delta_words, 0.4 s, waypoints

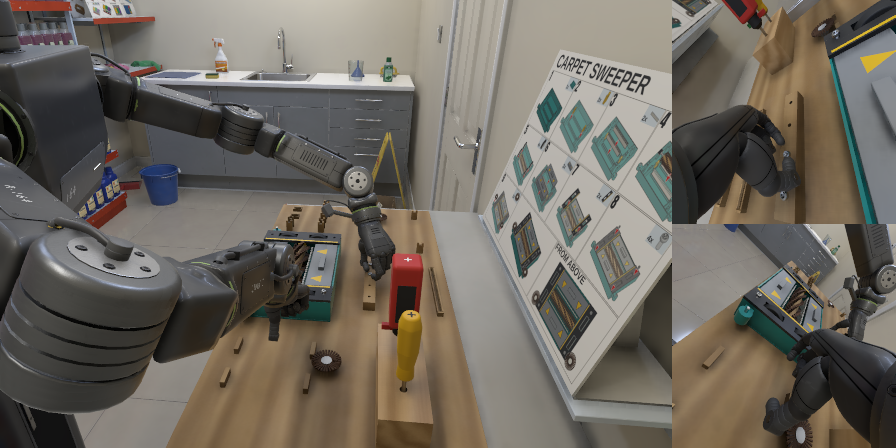R -88 482 589, 0 100 0, 16 0 99, 36, tips 12 6 94, 13 73 95, 5 37 62, -9 34 55, -18 33 50. L 82 520 803, 0 100 0, -42 0 91, 9, tips 14 -24 90, 15 -55 91, 5 -36 63, -8 -34 56, -18 -33 50. Base. Camera 548, 1 44 90, 100 -1 0

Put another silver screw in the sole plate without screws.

R right 0 tipaway 0 open 1t500500500i499500500m500500499l500500500 L right 0 tipaway 0 close 8t500495500i500508500m500500499r500500500l500500500 B500500500
